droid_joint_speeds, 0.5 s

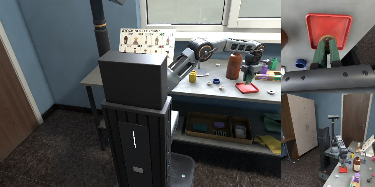R joints 52 43 62 0 75 0, 412 -455 67, 0 0 -100, -79 -61 0, 11. Torso joints 293. Base. Camera -761 -269 682, 78 32 -54, 34 -94 -7

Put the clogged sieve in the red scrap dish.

[0.00, 0.02, 0.07, 0.00, -0.10, 0.00, 1.00, 0.000, 0.000, 0.000, 0.000]
